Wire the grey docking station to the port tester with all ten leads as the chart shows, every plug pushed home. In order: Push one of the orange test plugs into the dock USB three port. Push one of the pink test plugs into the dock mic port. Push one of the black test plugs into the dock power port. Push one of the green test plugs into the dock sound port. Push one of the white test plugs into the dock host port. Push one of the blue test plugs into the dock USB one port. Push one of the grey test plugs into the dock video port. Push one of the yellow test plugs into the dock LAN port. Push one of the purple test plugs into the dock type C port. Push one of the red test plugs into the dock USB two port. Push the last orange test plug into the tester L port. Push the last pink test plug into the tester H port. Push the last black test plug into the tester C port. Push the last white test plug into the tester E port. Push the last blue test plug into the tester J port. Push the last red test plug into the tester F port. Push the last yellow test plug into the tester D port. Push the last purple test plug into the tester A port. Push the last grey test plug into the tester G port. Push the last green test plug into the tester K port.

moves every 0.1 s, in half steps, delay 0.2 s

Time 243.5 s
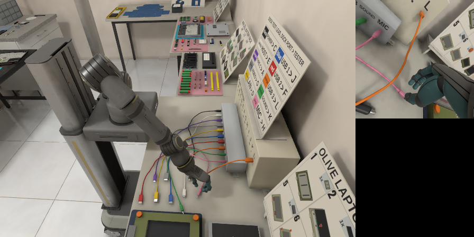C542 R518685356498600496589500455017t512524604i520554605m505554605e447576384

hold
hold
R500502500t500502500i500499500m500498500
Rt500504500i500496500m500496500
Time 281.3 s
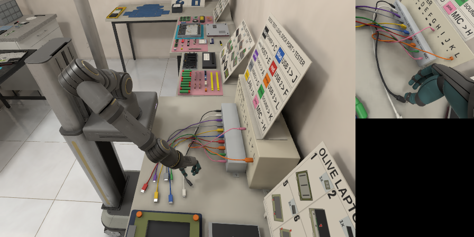C542 R508680369502600495594500535018t513524605i520555606m505555606e433577382

R501500490500472500500
hold
hold
hold
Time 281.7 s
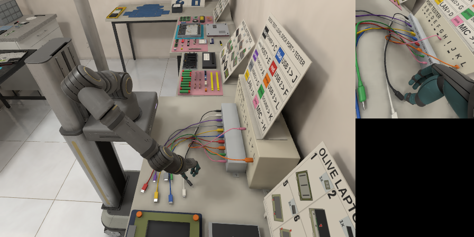C542 R508680367503600496584500554018t513524605i520555606m505555606e434581379

R501524502
R501546502501498502500
R501562502
R500560500
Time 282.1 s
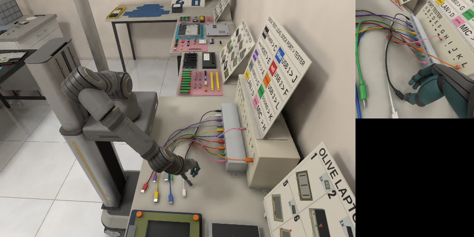C542 R508682367503600496584500555018t513524605i520555606m505555606e435582378

R500542500498498501500
hold
hold
Rt500503500i500496500m500496500
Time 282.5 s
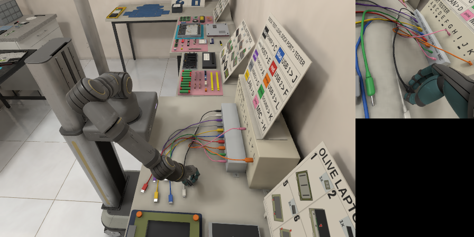C542 R508691367503600496583500556018t513524605i520554606m505555606e436589375

Rt500506500i500494500m500494500
Rm500494500
Rt500505500i500493500m500494500
Rt500500499i500493499m500499499
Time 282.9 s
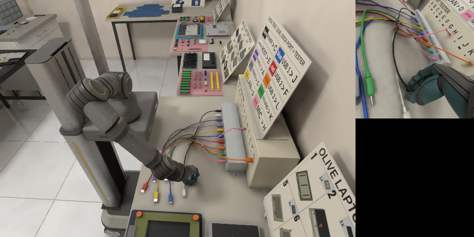C542 R508691367503600496583500556011t513527605i520552606m505550606e437589374

Rt500500499i500492499
Rt500507498i499496498m500496498
Rt502516495i498495497m500492497
Rt503522492i498493496m499490496
